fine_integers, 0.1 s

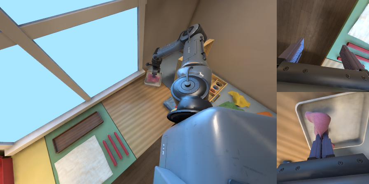R 154 -720 107, 0 0 -100, -3 -100 0, 6. L 200 211 175, 0 0 -100, 89 -46 0, 94. Base. Head -77 60. Camera 175 -65 873, 11 -49 -87, -98 -22 0
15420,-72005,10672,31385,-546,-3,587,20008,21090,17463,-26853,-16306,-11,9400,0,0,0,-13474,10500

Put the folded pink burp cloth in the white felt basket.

15452,-72180,9637,31369,-499,9,429,20020,21089,17465,-26854,-16306,-11,9400,0,0,2,-13450,10503
